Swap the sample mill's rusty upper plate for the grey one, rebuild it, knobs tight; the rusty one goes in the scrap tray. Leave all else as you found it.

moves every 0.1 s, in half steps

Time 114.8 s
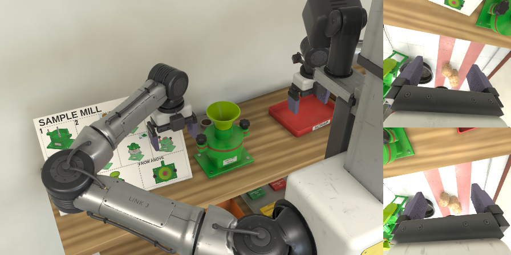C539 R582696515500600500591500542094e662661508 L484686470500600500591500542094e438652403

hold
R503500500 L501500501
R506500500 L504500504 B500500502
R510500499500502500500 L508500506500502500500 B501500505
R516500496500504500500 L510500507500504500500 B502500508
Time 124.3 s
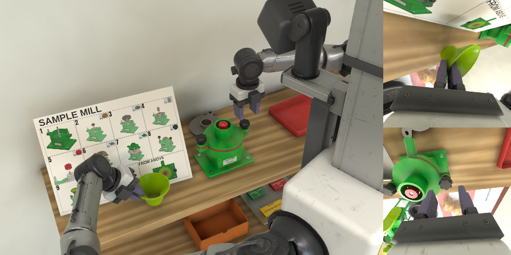C539 R538712528500600500589500545046e619670535 L456737469556578526571438533008e441694376

R493506504500514500500 L497534500
L501518501
L500510500
hold
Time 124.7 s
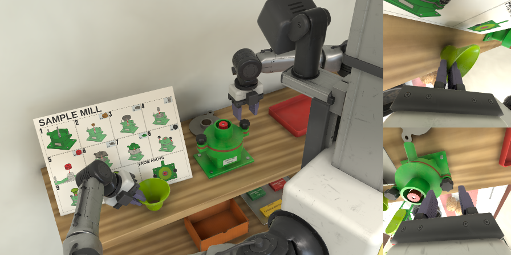C539 R537713529500600500591500541046e618670535 L456741469556579526571438533008e442696376

hold
hold
L500500500500500500538
hold
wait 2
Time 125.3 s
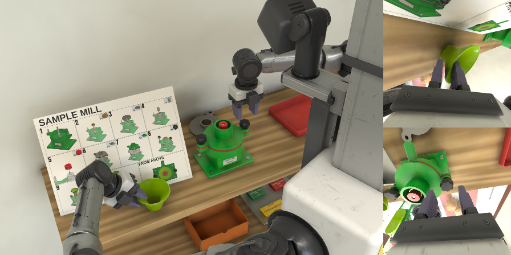C539 R537713529500600500591500541046e618670535 L456741469556579526571438533025e442697376

hold
hold
hold
hold
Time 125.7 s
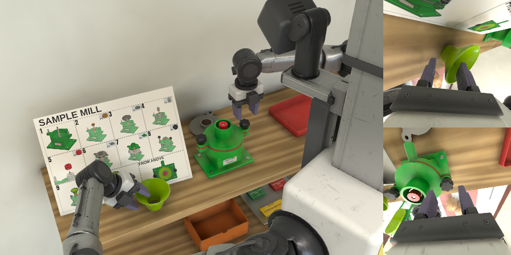C539 R537713529500600500591500541046e618670535 L456741469556579526571438533046e442697376

L496494499
L490484496
L480470491
R500500500 L470460487
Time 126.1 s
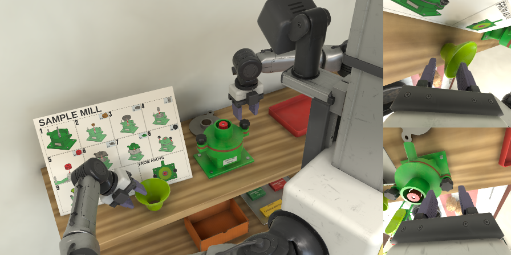C539 R537713529500600500591500541046e618670535 L453736468556579526571438533046e442695375

L477442491497506506500
L501420504494518514500
L525408523494528520500e494436548
L539414534493532521500e502438562
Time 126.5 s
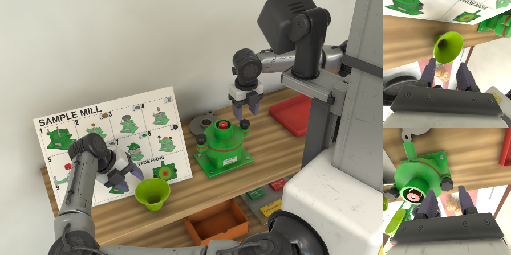C539 R537713529500600500591500541046e619670535 L455719470550585516582447524046e440685380

L553428543494532523500e511446574
L566450553494530523500
L573472560497530523500
L576488566498530524500
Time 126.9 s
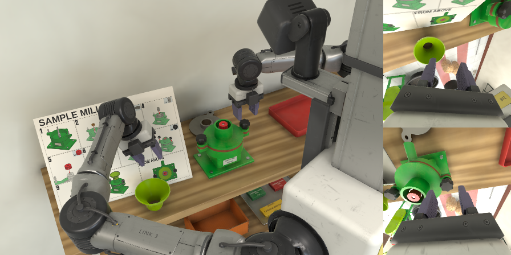C539 R537713529500600500591500541046e619670535 L469710482537593502593463505046e444676397

L577496567500530523500
L577500567501530521500
L577502567503530523500e557474587
L577502567504530524500
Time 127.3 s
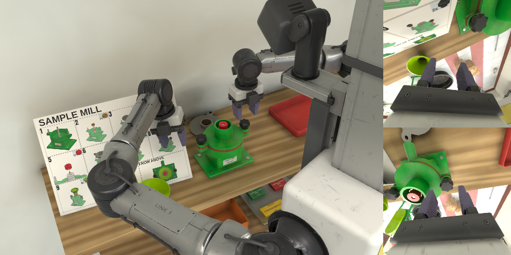C539 R537713529500600500591500541046e618670535 L485710496520598496596480483046e455672416

R500504500 L577504570505530523500
R500512500 L577512570507530521500
R500522500 L566526559508528520500
R500530500 L546542542508526517500
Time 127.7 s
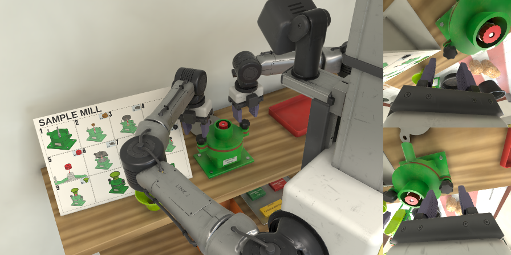C539 R537716529500600500591500541046e618672535 L500714510504600498592496462046e470669433

R500534500 L524550524506518511500
R500534500 L508544509503508506500
R500530500 L501534501
R499522499 L499522499
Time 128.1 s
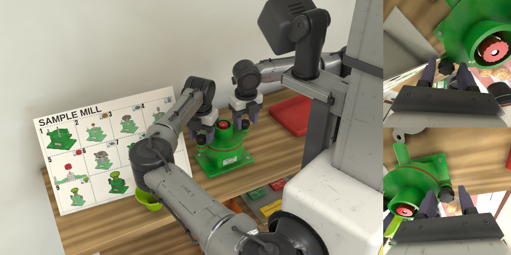C539 R537723529500600500591500541046e619675535 L502723512500600500590500456046e474674435

R499512499 L497512500e499498499
R500506500 L500506500
hold
hold
L500500500
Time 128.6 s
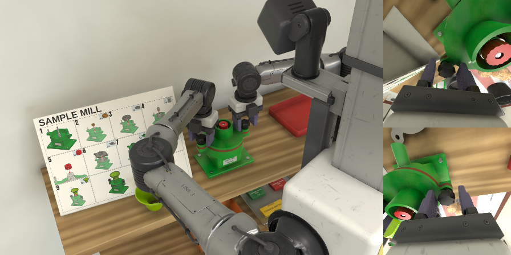C539 R537724529500600500591500541046e619675535 L502724512500600500590500456046e474674435

hold
hold
R500500500500500500460 L500500500500500500460
R500500500500500500460 L500500500500500500460
R500500500500500500460 L500500500500500500460
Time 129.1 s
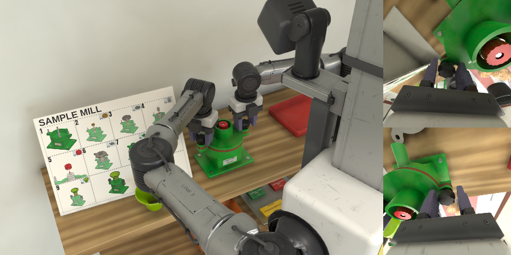C539 R537724529500600500591500541036e619675535 L502724512500600500590500456035e474674435

R500500500500500500460 L500500500500500500460
hold
hold
R500500500500478500500 L500500500500480500500
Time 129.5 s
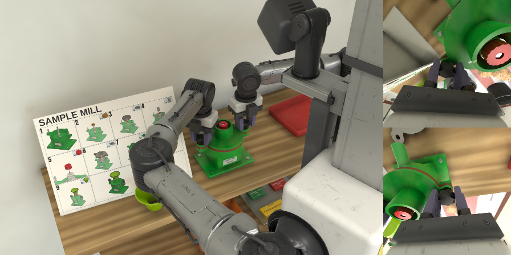C539 R537724529500600500590500543031e619675535 L502724512500600500591500458031e474674435

R500500500500438500500e501490501 L500500500500442500500
R500500500500408500500 L500500500500416500500
R500500500500400500500 L500500500500410500500
R500500500500400500500 L500500500500410500500e501500501
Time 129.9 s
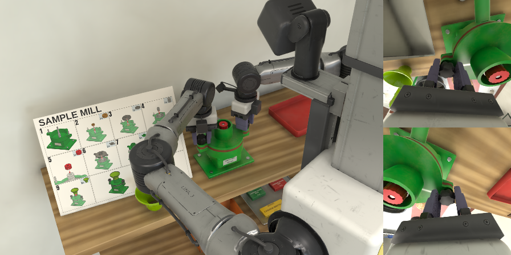C539 R537724529500600500545500589031e618674535 L502724512500600500599500516031e474675435

R500500500500400500500 L500500500500408500500
R500500500500398500500 L500500500500408500500
R500500500500398500500 L500500500500410500500
R500500500500400500500e500494500 L500500500500410500500e500500500
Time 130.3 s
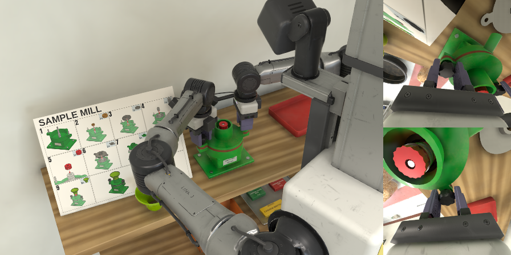C539 R537724529500600500472500596031e618674535 L502724512500600500566500575031e474676435

R500500500499400501500 L500500500500408500500
R500500500499422501500 L500500500500428500500
R500500500500460500500 L500500500500466500500
L500500500500492500500
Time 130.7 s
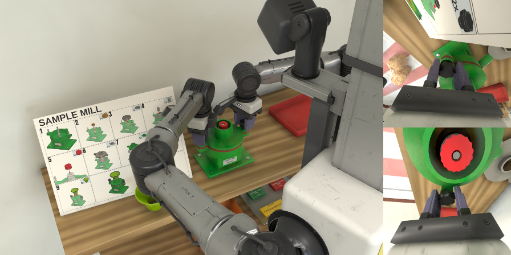C539 R537724529500600500432500574031e618673535 L502724512500600500531500595031e474676435

hold
hold
R500500500500502500510 L500500500500500500510
R500500500500502500509 L500500500500500500509
hold
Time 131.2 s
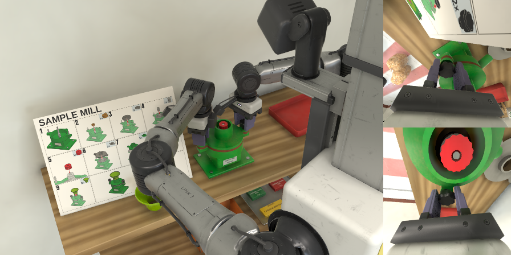C539 R537724529500600500433500574031e618673535 L502724512500600500531500595031e474676435

hold
hold
hold
R500500500500522500500 L500500500500522500500
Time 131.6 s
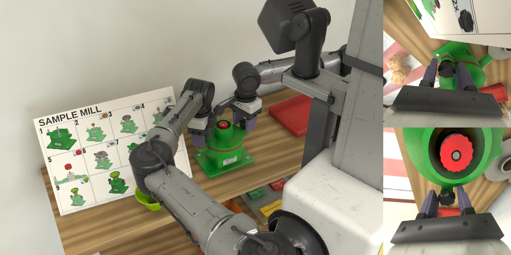C539 R537724529500600500434500575041e618673535 L502724512500600500533500595040e474676435

R500500500500562500500 L500500500500564500500
R501500501500592500500e500498500 L501500499500594500500e500492503
R501500501500602500500 L501500499500602500500
R500500500500604500500 L500500500500602500500
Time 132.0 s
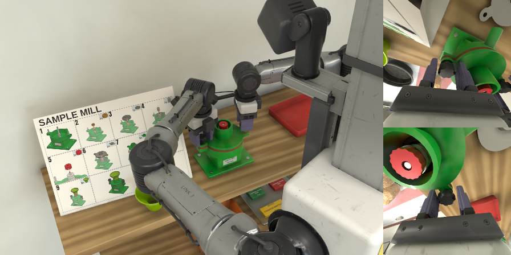C539 R537724529500600500496500600040e618673535 L502724512500600500585500553040e474675435

R501500499500604500500 L500500500500602500500
R501500499500602500500e503500500 L500500500500602500500e499492499
R500500500500602500500 L500500500500602500500
R500498500500604500500 L500498500500604500500
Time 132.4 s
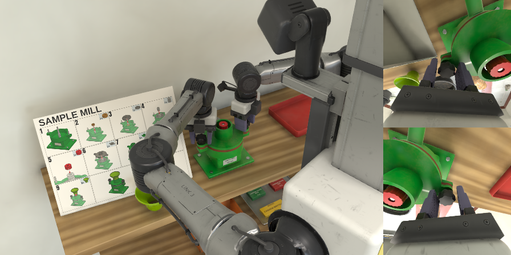C539 R537724529500600500566500575040e619674535 L502724512500600500598500480040e474674435

R500500500500602500500 L499500499500604500500
R500500500500602500500e503500500 L499500499500604500500e500494503
R500500500500602500500 L500500500500602500500
R500500500500604500500 L500500500500602500500
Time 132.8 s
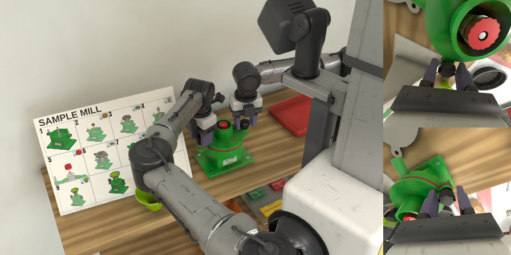C539 R537724529500600500600500508040e619675535 L502724512500600500556500417040e474674435

R501500499500604500500 L500500500500602500500
R500500497500580500500 L500500500500580500500e500494500
R500500500500538500500 L500500500500540500500
hold
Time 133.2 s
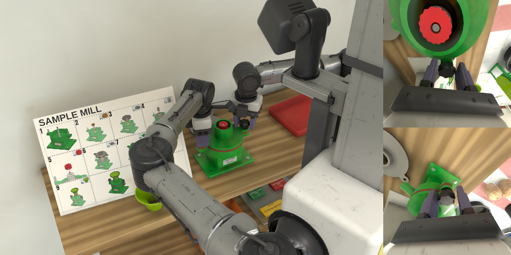C539 R537724529500600500593500462040e619676535 L502724512500600500513500401040e474673435

hold
hold
R500500500500500500460 L500500500500500500460
hold
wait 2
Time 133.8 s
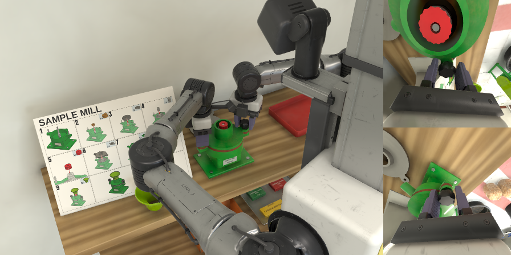C539 R537724529500600500593500462032e619676535 L502724512500600500513500401033e474673435

hold
hold
hold
hold
R500500500500478500500 L500500500501476501500
